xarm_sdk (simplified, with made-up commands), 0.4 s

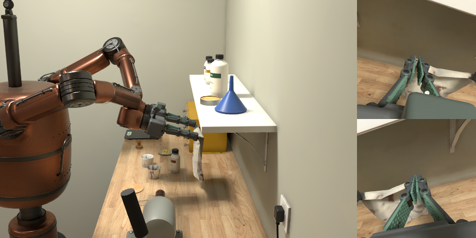R 729 -142 285, 96 0 -28, 0 -100 0, 1. L 729 26 285, 96 0 -28, 0 -100 0, 7. Camera 649 -1678 811, 1 96 -28, 100 -2 -1
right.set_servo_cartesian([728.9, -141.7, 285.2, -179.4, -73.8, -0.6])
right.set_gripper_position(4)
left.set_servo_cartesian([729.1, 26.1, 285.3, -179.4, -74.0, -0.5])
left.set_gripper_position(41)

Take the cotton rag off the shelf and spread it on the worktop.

right.set_servo_cartesian([782.4, -142.0, 278.7, -180.0, -74.7, -0.1])
right.set_gripper_position(0)
left.set_servo_cartesian([781.7, 26.4, 279.4, -179.7, -75.0, -0.3])
